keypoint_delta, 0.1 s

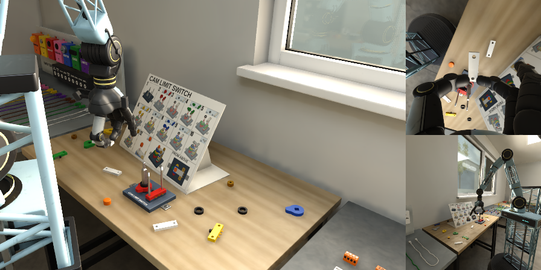R -263 481 948, -1 100 1, 28 -1 96, 13, tips 0 -20 158, 30 97 175, 0 16 160, -30 95 176. Camera 636, 1 43 90, 100 -3 0

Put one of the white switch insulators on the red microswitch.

R526498481497500515504500483t500504498i500497501m500493497r500500500
